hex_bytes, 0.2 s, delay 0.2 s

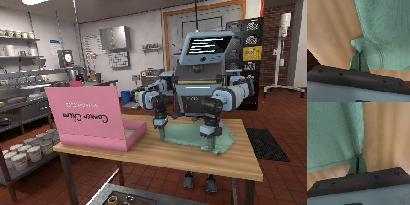R 18 421 885, 1 100 -1, -34 -1 -94, 4. L 241 421 734, 0 100 0, 78 0 62, 4. Base. Camera 436, -2 24 97, 100 7 0

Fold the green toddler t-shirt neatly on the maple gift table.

7FA7E37A077F7F37FCFE582884A7408607C179DFD3800800800
